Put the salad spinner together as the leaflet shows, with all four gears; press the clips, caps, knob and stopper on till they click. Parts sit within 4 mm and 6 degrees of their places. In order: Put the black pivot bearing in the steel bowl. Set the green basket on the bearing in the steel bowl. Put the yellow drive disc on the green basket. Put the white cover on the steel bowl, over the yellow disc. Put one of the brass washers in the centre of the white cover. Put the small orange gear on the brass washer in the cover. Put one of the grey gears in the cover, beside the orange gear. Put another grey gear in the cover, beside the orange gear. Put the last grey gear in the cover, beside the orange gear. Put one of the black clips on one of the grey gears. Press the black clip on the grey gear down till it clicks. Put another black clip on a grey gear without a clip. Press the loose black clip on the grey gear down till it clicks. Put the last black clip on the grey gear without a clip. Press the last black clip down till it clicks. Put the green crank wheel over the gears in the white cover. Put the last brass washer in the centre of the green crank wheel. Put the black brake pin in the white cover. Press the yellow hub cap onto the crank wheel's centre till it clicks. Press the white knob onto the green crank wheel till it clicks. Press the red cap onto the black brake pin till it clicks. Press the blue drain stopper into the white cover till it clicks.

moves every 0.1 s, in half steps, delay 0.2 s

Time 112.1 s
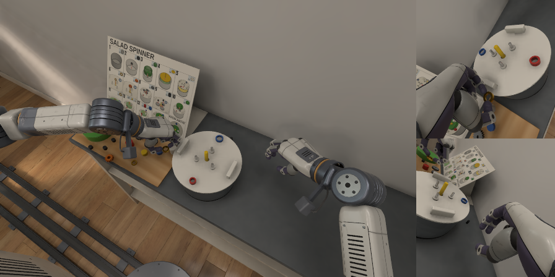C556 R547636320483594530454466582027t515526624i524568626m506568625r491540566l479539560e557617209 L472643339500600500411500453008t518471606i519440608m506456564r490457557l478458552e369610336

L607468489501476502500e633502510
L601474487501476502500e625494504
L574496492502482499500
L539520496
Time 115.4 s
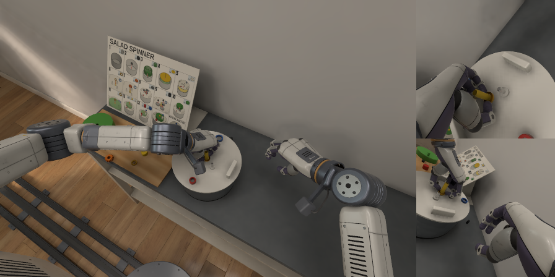C556 R547636320483594530454465582027t515526624i524568626m506568625r491540566l479539560e557617209 L498655336501600501423501436008t517471606i519440608m506456564r490457557l478458552e397619332

Lt500504500i499489500m500502504r500500502l500501502
Lt500501500i498490500m500501509r500503504l501503503
L500502500i498494500m500500509r500503504l500501503
L500482500i499500500m500499508r500501503l500500502
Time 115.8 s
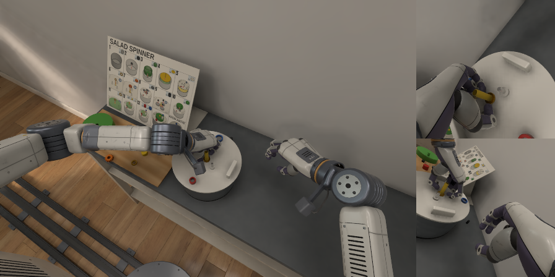C556 R547636320483594530454465582027t515526624i524568626m506568625r491540566l479539560e557617209 L498655336501600501423501436017t517477606i518431607m506458566r490458558l478459553e397619332

L502458503m500499506r500500502l500500502e508478514
L502432503m500498504r500500502e512468521
L498432501i500501500m500499500r500500502l501500502e511470519
L498456497r500500502
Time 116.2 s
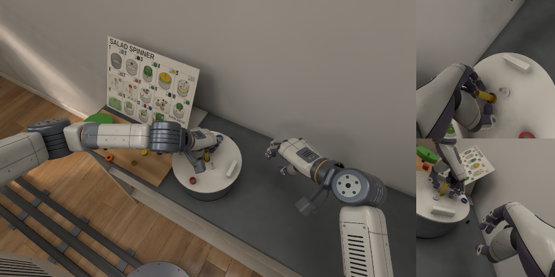C556 R547636321483594530454465582027t515526624i524568626m506568625r491540566l479539560e557617209 L498650336500600500423500436018t517476606i517429607m506457576r490460562l478460556e398616335

Lm500500498r500500502l501500502
Lr500500502
hold
Ll500500501
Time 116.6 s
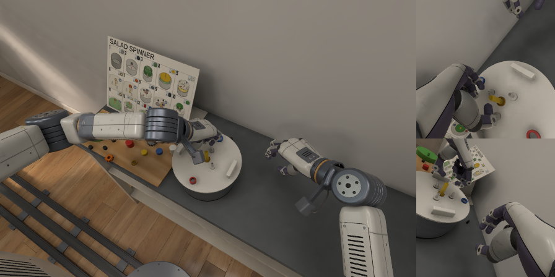C556 R547636320483594530454465582027t515526624i524568626m506568625r491540566l479539560e557617209 L497643336500600500423500436018t517476606i517430607m506456575r490460565l479461558e399614336

L500500500t500501503i499498505
Lt501509511i498488513
Lt500522517i498475516
Lt500531513i500473511
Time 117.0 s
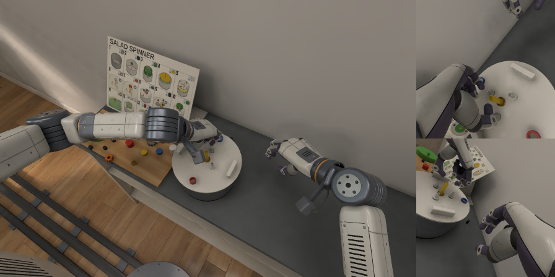C556 R547636320483594530454465582027t515526624i524568626m506568625r491540566l479539560e557617209 L498643336500600500423500436020t517477608i516428611m506456574r490460566l479461560e399614336

Lt498526505i501480503
Lt498514499i501490498
Lt498505499i500496499
hold
